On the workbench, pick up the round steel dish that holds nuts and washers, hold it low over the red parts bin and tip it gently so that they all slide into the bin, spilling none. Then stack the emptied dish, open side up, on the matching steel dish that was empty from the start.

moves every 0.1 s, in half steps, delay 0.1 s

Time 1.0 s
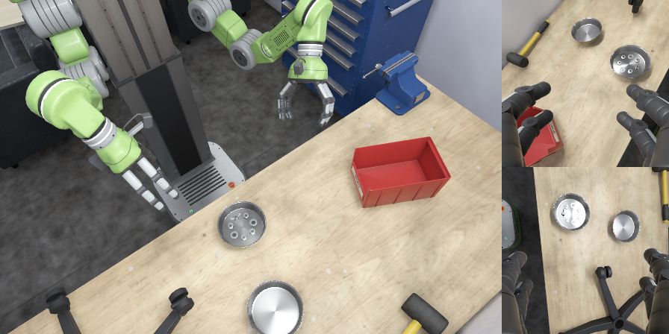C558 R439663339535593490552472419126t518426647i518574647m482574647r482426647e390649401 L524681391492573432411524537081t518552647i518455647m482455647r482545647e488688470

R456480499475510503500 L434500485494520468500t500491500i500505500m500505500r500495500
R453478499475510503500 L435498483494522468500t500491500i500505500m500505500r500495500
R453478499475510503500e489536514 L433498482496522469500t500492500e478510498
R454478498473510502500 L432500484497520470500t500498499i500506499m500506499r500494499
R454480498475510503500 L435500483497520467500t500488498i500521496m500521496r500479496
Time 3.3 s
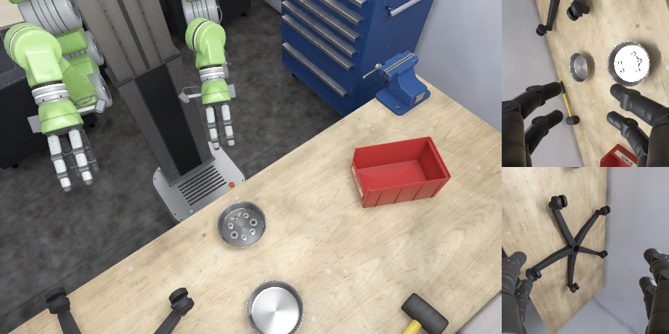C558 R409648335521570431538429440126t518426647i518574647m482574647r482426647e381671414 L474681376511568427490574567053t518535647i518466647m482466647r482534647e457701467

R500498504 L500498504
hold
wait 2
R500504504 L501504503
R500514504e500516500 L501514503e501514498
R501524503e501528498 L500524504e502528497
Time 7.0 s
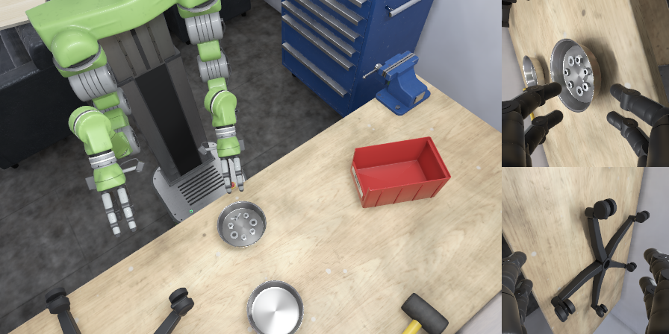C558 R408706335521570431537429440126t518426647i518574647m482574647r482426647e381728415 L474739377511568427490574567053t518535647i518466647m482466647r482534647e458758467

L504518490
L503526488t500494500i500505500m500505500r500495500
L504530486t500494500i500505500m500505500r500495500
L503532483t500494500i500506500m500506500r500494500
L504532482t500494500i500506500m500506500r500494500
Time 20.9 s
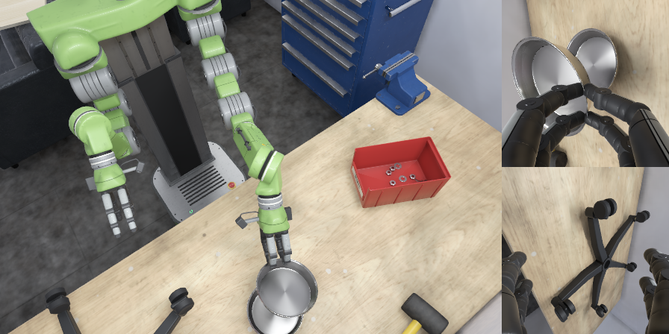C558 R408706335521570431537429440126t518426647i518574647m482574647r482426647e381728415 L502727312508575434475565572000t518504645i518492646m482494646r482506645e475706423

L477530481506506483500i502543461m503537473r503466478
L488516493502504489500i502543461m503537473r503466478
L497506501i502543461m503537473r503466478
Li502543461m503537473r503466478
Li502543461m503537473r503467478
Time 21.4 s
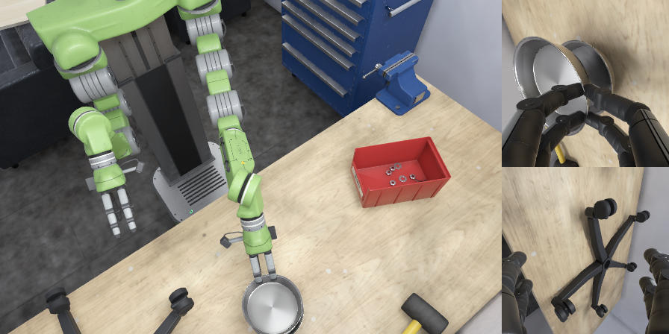C558 R408706335521570431537429440126t518426647i518574647m482574647r482426647e381728415 L496735307515578439489562577000t518504645i518492646m482493646r482506645e469699420

Li502543461m503537473r503467478
L500496504i502544461m503537473r503467478
Li502544461m503537473r503467478
L503496507i502544461m503537473r503467478
Li502544461m503537473r503467478
Li502544461m503537472r503467478
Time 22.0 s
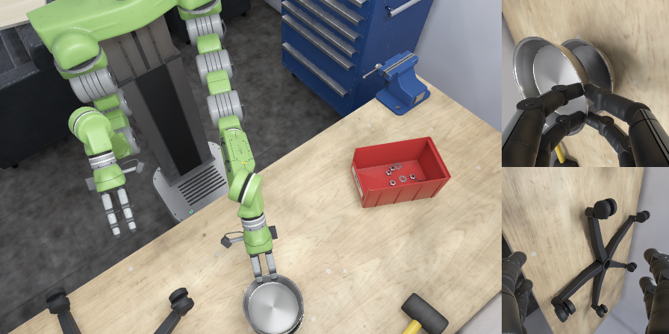C558 R408706335521570431537429440126t518426647i518574647m482574647r482426647e381728415 L497735307515578439489563577000t518504645i518492646m482493646r482506645e470699420

Li502544461m503537472r503467478
Li502544461m503537473r503467479
Li502544461m503537473r503467479
L500506507498498499500i502544461m503537473r503467479
L500520507501496498500i502544461m503537473r503467479
L499532506504496498500i502544461m503537473r503467479
L500532504504496498500i502544461m503537473r503467479
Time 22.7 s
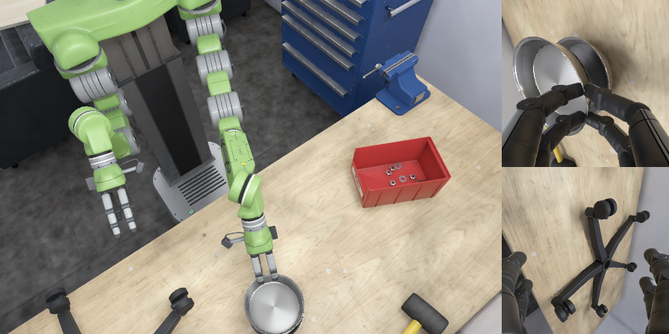C558 R408706335521570431537429440126t518426647i518574647m482574647r482426647e381728415 L497738307516578440488562578000t518504645i518492646m482493646r482506645e469700420

L500530504i502544461m503537473r503467479
L500526504501498498500i502544461m503537473r503467479
L499520506i502544461m503537473r503467479
L499514506i502544461m503537473r503467479
L500506504i502544460m503537472r503467478
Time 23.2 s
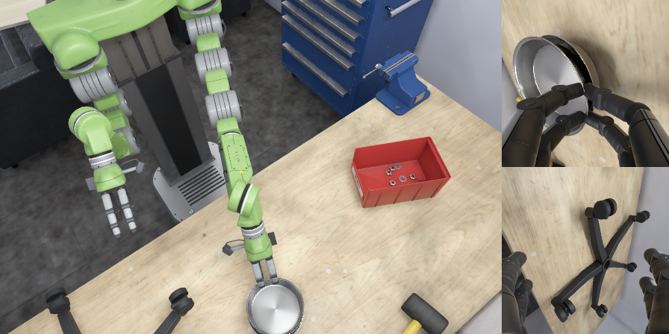C558 R408706335521570431537429440126t518426647i518574647m482574647r482426647e381728415 L497746307519580443487559580000t518504645i518492646m482493646r482506645e468698419

Li502544460m503537472r503467478
Li502544460m503537472r503467478
Li502544460m503537472r503467478
L500502504500500500500t498482491i502540468m502533478r502471483
Lt499492496i501519489m501515492r501487494
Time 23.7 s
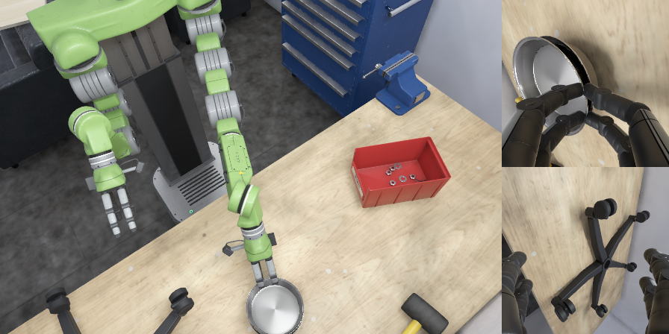C558 R408706335521570431537429440126t518426647i518574647m482574647r482426647e381728415 L497747307519580443487559579000t518503645i518492646m482493646r482506645e468698419

L501500506t500501500i500500501m500500501r500500501
L501498506t500502500i500499500m500499500r500501500
L500496507t500503500i500500499m500500499r500502500
Lt500503500i500500498m500500498r500503499
L499496506t500506501i500498499m500498499r500505500
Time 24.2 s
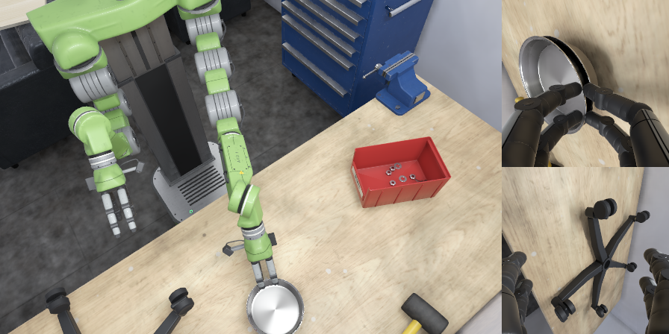C558 R408706335521570431537429440126t518426647i518574647m482574647r482426647e381728415 L497747308518580443487559580001t519504645i518488647m482489647r482507646e468699419

L499488509t500515502i500491499m500491499r500511501
L497480512t499524502i500483499m500484499r500516501
L497472517t500522501i500482500m500482500r500519501
L496462521497500501500t500517500i500482500m500482500r500520500
L495452527492498502500t500511500i500487501m500486501r500515500
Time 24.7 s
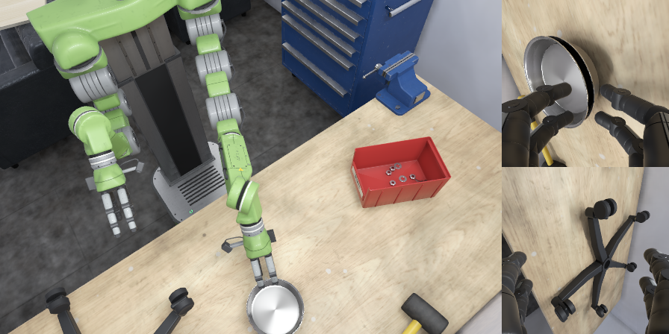C558 R408706335521570431537429440126t518426647i518574647m482574647r482426647e381728415 L496744309519580443487559579037t518527647i518474646m482476646r482522646e468703420

L494442532487498502500i500493500
L494434541485500502500
L492428547485500502500r500502500
L489432548485500502500
L491440541485498502500
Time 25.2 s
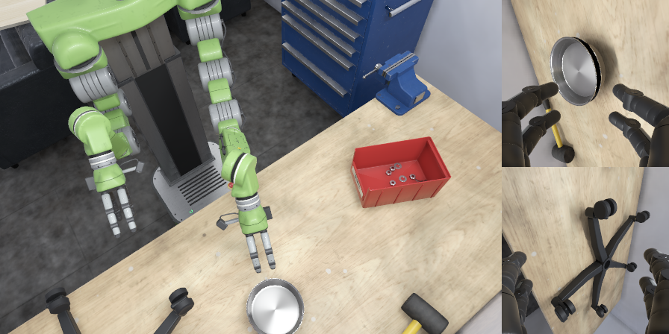C558 R408706335521570431537429440126t518426647i518574647m482574647r482426647e381728415 L495730317518574435486567573060t518538646i518462646m482462647r482537646e468716427

L494456532489498503500
L497470524494500501500
L499484513497500501500
Le505516491
hold
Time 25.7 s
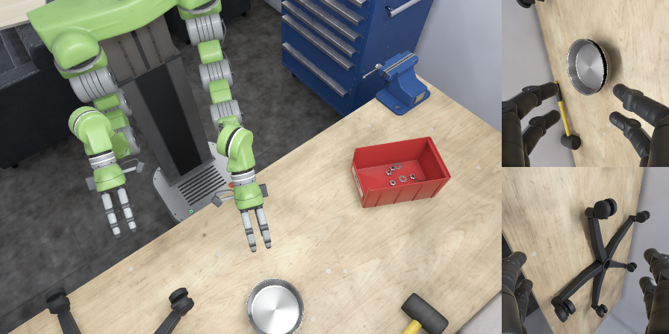C558 R408706335521570431538429440126t518426647i518574647m482574647r482426647e381728415 L492717325518567428484574565060t518538646i518462646m482462647r482538646e467721431

Le503512492
Le501510494
Le503510495
hold
hold
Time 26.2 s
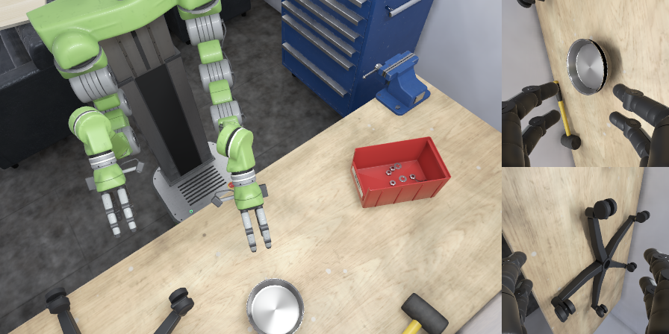C558 R408706335521570431537429440126t518426647i518574647m482574647r482426647e381728415 L493717325518567428484574565060t518538646i518462646m482462647r482538646e467722430

hold
hold
hold
hold
hold
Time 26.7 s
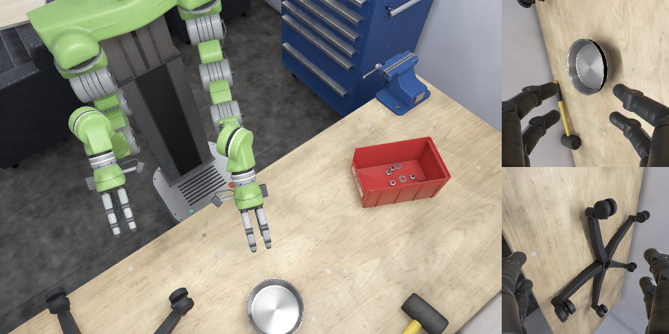C558 R408706335521570431537429440126t518426647i518574647m482574647r482426647e381728415 L493717325518567428484574565060t518538646i518462646m482462647r482538646e467722430

done
